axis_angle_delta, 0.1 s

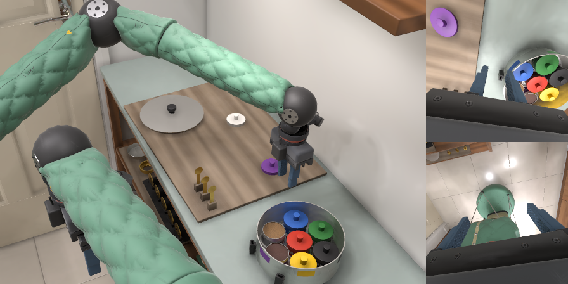R 348 -101 261, 0 0 -100, 0 -100 0, 110. L 862 4 118, 0 0 -100, 0 -100 0, 34. Base. Camera 283 -725 975, 35 69 -63, 89 -45 1

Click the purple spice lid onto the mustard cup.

right position: 0.0 0.0 0.0
left position: 2.1 5.2 -0.1; rotation: 0.89 0.42 0.18 0.3
base: 0.0 0.0 0.0
